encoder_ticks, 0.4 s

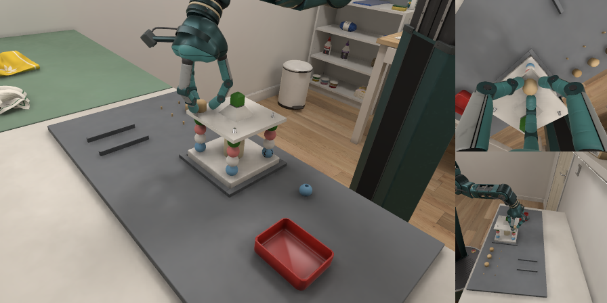R joints -28 20 83 22 -71 145, 475 251 155, -1 -1 -100, -47 -88 1, 29, tips 0 -22 152, 20 11 152, -21 12 152. Torso joints 836. Base. Camera 425 835 429, -1 -83 -56, -100 -2 5
1734,2273,2996,2304,1245,3693,29,0,-22,152,20,11,152,-21,12,152,836,0,0,2048

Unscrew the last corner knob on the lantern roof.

1709,2253,3027,2193,1298,3876,9,0,-17,152,14,8,152,-16,9,152,836,0,0,2048
